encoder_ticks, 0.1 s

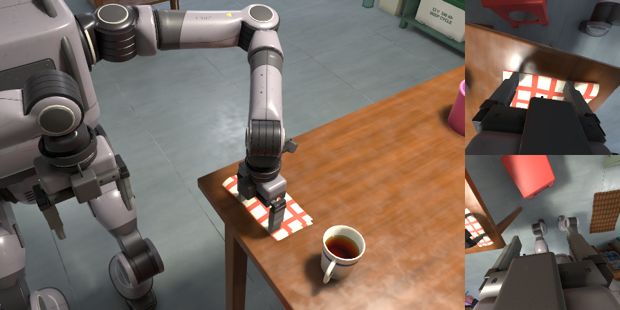R joints 105 -5 -85 74 -76 97 -99, 396 74 223, 0 0 -100, 0 -100 0, 94. L joints 77 75 -91 108 83 -78 -51, 389 391 15, 0 0 -100, -100 -8 0, 92. Torso joints 270. Camera 842 49 735, -61 37 -70, 51 86 0
3245,1989,1082,2895,1180,3156,924,94,2921,2896,1011,3274,2987,1163,1465,92,270

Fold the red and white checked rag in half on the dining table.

3245,1989,1082,2896,1180,3156,925,94,2943,2904,1030,3283,3007,1125,1462,92,270
